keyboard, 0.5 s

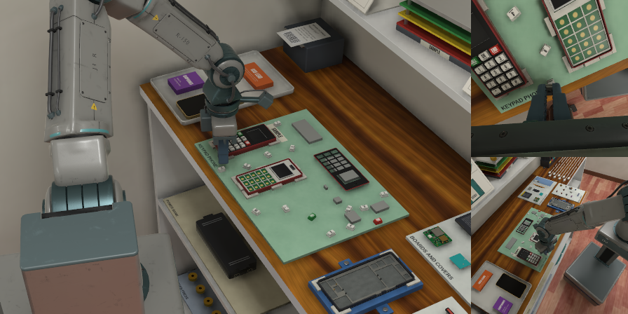R -25 1048 1273, 0 100 0, 9 0 -100, 8. Base. Camera 1094, 0 64 77, 100 0 0

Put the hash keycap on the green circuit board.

> d45 r1 s57 e54 x2
